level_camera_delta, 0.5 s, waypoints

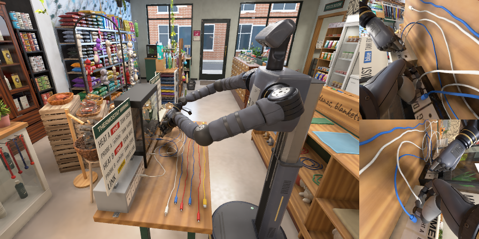R -108 598 1220, -64 76 14, -16 5 -99, 1, tips 20 35 107, 19 57 108, 7 45 63, -10 43 55, -22 42 51. L -125 599 1047, -66 74 -10, -1 -15 -99, 1, tips 16 -35 106, 19 -57 108, 6 -45 63, -10 -43 56, -22 -42 51. Base. Camera 1526, 0 41 91, 100 0 0

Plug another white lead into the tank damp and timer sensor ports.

R500500500500500500505t500496501i499504500m500500500r500500500l500500499 L500500500500500500505t500504501i500496500m500500500r500501500l500500500 B500500500
